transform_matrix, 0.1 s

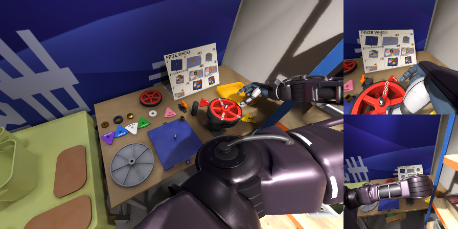R 155 -578 256, 50 33 -80, 54 -84 0, 37, tips 13 6 105, 12 73 105, 5 36 62, -8 34 56, -18 33 50. Base. Head -48 50. Camera 100 -61 638, 43 -48 -77, -74 -67 0
matrix: 0.673 0.542 0.503 0.155 0.431 -0.840 0.329 -0.578 0.601 -0.005 -0.799 0.256; gripper: 0.037; thumb: 0.013 0.006 0.105; index: 0.012 0.073 0.105; middle: 0.005 0.036 0.062; ring: -0.008 0.034 0.056; little: -0.018 0.033 0.050
base: 0.000 0.000 0.000
head: -0.839 0.871

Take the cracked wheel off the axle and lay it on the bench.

matrix: 0.673 0.542 0.503 0.158 0.431 -0.840 0.329 -0.575 0.601 -0.004 -0.799 0.250; thumb: 0.013 0.005 0.104
